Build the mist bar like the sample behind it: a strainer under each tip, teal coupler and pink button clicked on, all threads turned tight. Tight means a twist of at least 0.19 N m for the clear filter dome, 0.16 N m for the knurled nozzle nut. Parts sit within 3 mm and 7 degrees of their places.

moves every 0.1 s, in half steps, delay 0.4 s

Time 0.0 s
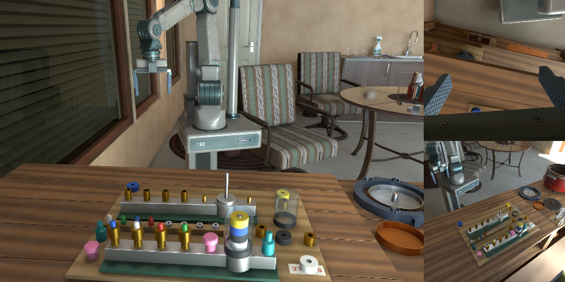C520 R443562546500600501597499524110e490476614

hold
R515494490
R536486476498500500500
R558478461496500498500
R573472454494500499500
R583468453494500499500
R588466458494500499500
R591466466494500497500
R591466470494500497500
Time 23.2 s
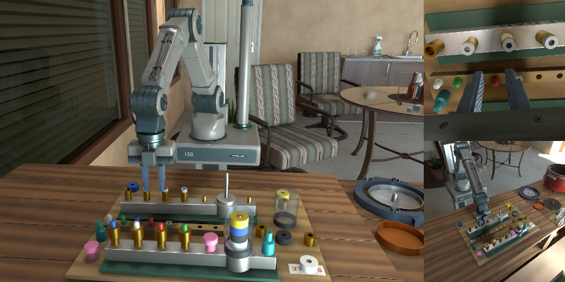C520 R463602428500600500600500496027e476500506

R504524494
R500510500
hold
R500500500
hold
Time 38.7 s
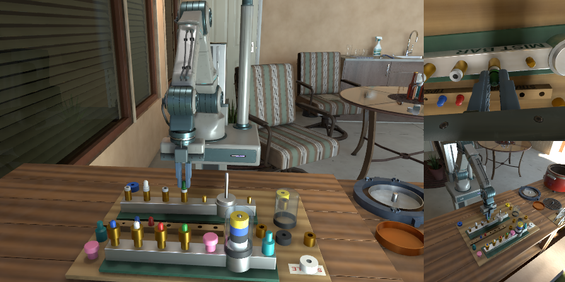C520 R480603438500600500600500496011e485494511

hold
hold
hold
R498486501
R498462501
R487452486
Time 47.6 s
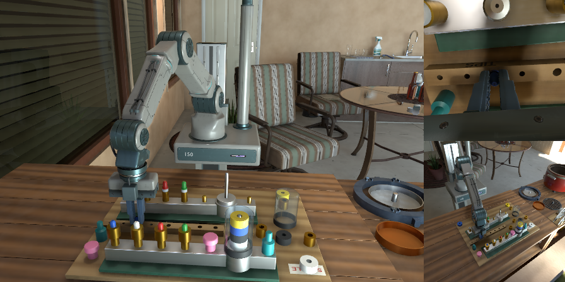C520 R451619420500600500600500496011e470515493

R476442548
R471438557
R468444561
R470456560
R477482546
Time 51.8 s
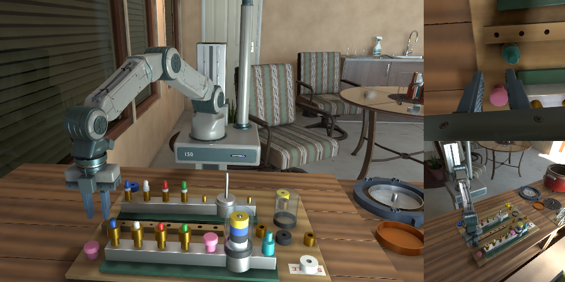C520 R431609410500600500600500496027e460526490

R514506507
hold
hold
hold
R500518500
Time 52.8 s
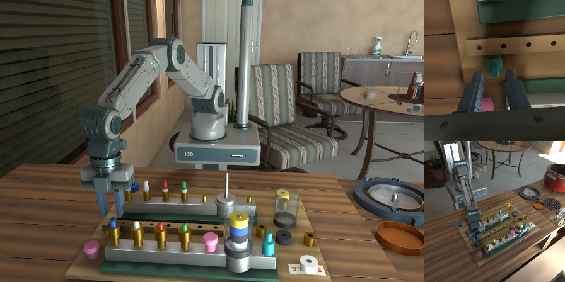C520 R438611414500600500600500496027e464520492

hold
R500500500500500500483
hold
hold
hold
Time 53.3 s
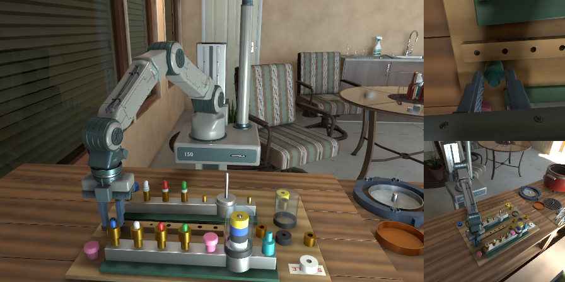C520 R438617414500600500600500496027e463523491

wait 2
R503476501
R508450503
R525432506
R545428512
R565430517
R577434520
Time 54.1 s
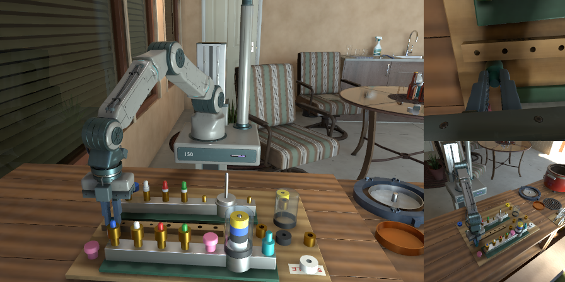C520 R438615414500600500600500496013e463522491

R581438522
R582438522
R585442523
R588450524
R590458525
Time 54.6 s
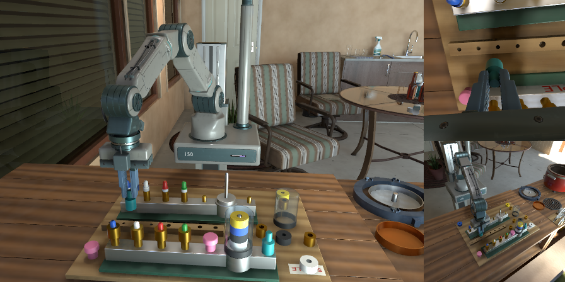C520 R451597417500600500600500496013e472509498

R593464526
R595466525
R597466524
R598466526
R596472527
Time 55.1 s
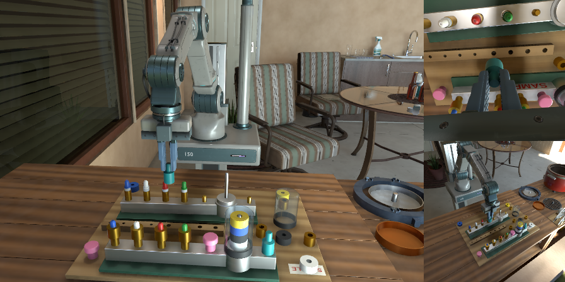C520 R475582423500600500600500496013e483497507

R593498526
R590530525
R577560520
R562578516
R547586511
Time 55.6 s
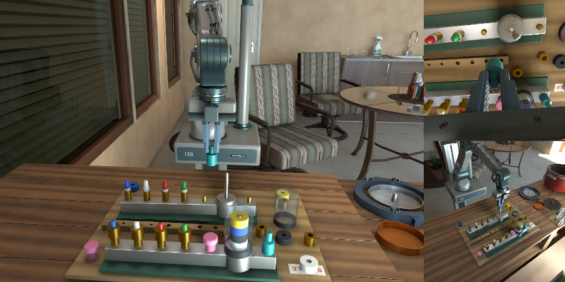C520 R501573430500600500600500496013e494491515

R537584509
R526566508
R515542504
R505518502
hold
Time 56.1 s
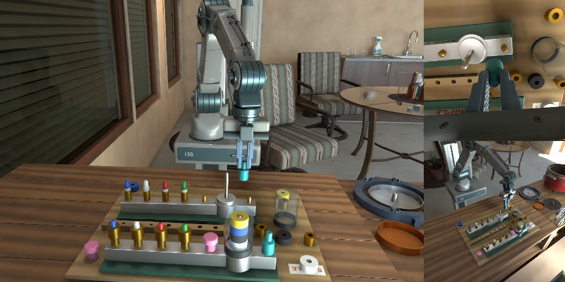C520 R520589435500600500600500496013e501493512

R501500502
hold
R500502500500498500492
R500508500
R498516501
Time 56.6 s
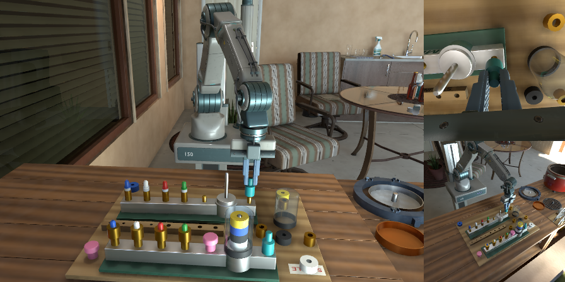C520 R524599436500600500600500496013e503495509

R500522500
R500524500
R500524500
R500522500
R500520500
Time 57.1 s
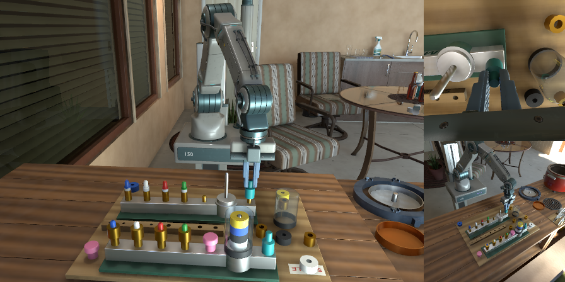C520 R524602436500600500600500496012e503496508

R500526500
R500532500
R500538500
hold
R500538500502500499500
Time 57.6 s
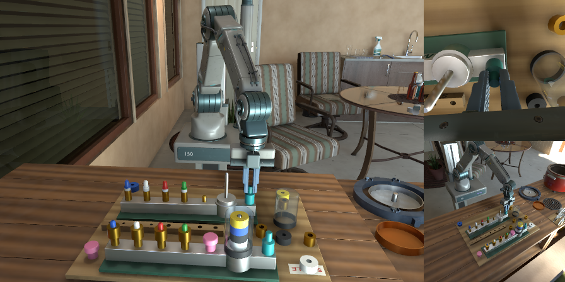C520 R524606436500600500600500496012e504498506

hold
hold
R500524500
R500514500
R500506500
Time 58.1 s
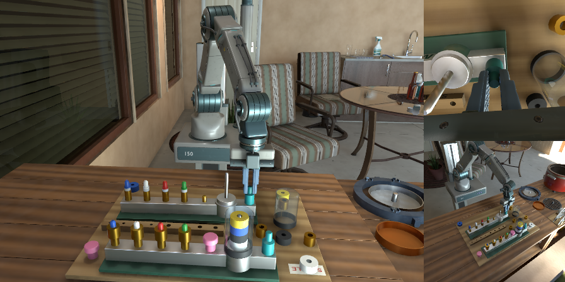C520 R524606436500600499600500496012e504498506

R500498500
R500496500
hold
hold
R500496500502500499514
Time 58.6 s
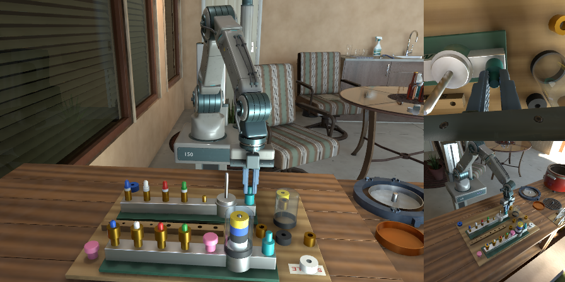C520 R524606436500600499600500496012e503497507

hold
hold
hold
R500486500
R500460500
R495436498498500501518
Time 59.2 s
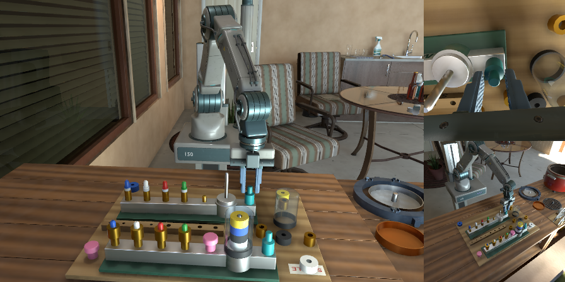C520 R524606436500600500600500496026e503497507

R484422494498498501500
R462430484496494502500
R436454470494490501500
R416482461491486500500
R408500458491486500500
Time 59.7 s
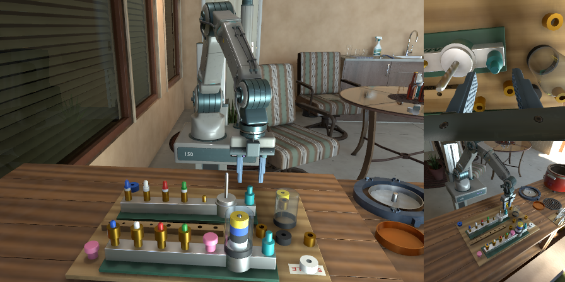C520 R524596436500600499600500496044e503495510

R406510457491486500500
R406512457489484501500
R406510457488484499500
R408510457490484498500
R405512456490486498500
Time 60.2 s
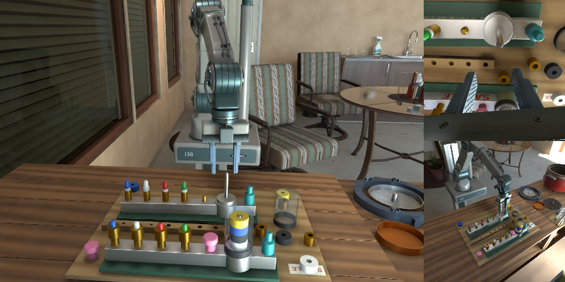C520 R501588426501600492600500509044e493493511

R406512457488486499500
R407510459488486499500
R406510457490484498500
R406512457490484498500e433544478
R408512457490486498500
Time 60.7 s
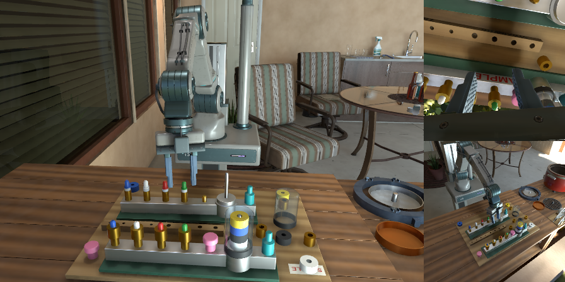C520 R478591415504599484598499522044e482498507

R406510457489486496500
R408510457489486496500
R408518458490486498500
R414528460492486497500
R434546471494490496500
